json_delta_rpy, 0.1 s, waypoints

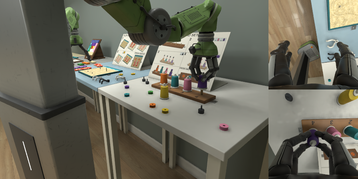R 423 -293 92, 0 0 -100, 31 95 0, 8, tips 19 -13 145, 18 11 145, -18 12 144, -18 -13 145. L 361 442 136, 0 0 -100, 86 -52 0, 126, tips 18 74 147, 18 -74 147, -18 -74 147, -18 74 147. Base. Camera -327 -481 297, 77 56 -32, 58 -82 -5

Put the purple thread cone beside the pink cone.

{"right": {"position": {"x": 0.0, "y": 0.0, "z": -24.0}, "rotation": {"roll": -0.4, "pitch": -0.1, "yaw": 0.0}, "grip": 0.00, "thumb": {"thumb_x": -0.3, "thumb_y": 8.5, "thumb_z": -3.7}, "index": {"index_x": 0.0, "index_y": -14.6, "index_z": -6.8}, "middle": {"middle_x": 0.0, "middle_y": -13.0, "middle_z": -6.0}, "ring": {"ring_x": 0.0, "ring_y": 15.3, "ring_z": -7.0}}, "left": {"position": {"x": -0.7, "y": 0.4, "z": -0.3}, "rotation": {"roll": 0.0, "pitch": 0.2, "yaw": -0.3}}, "base": {"forward": -0.4, "left": 0.8, "turn_left": 0.0}}
